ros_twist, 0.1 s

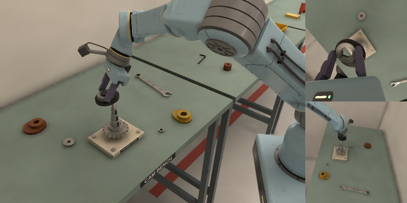R 651 -23 194, 42 27 -87, 54 -84 0, 45. Camera 394 638 639, 14 -80 -58, -99 -17 0

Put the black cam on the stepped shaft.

twist: {linear: {x: -0.012, y: -0.056, z: -0.064}, angular: {x: 0.00, y: -0.02, z: 0.10}}
gripper: {position: 0.036}
